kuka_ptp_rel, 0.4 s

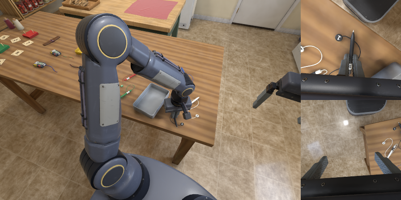R joints -11 8 7 89 -20 90 19, 403 -208 262, 0 0 -100, 0 100 0, 110. L joints -18 33 4 112 -30 46 80, 397 84 16, 0 0 -100, -57 82 0, 7. Torso joints 420. Camera 37 32 624, 52 26 -81, 45 -89 0

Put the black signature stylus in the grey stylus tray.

L: PTP_REL {A1 -0.45, A2 -2.05, A3 0.75, A4 -0.62, A5 1.24, A6 2.75, A7 -0.67}
L: GRIP(0.0)
